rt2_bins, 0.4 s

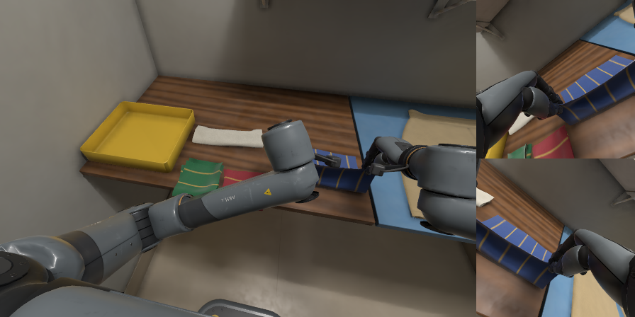R 516 -248 112, 16 1 -99, 99 0 16, 0, tips 17 38 125, 24 52 125, 6 53 126, -14 43 56. L 515 -36 111, 15 -3 -99, -99 -1 -15, 0, tips 16 -39 124, 24 -51 125, 6 -47 125, -14 -43 56. Base. Head 11 50. Camera 125 15 547, 62 13 -77, 20 -98 0

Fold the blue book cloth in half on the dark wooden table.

0 151 129 126 129 170 128 255 128 128 128 128 128 128 128 128 128 128 128 128 151 127 125 127 171 126 255 128 128 128 128 128 128 128 128 128 128 128 128 128 128 128 128 128
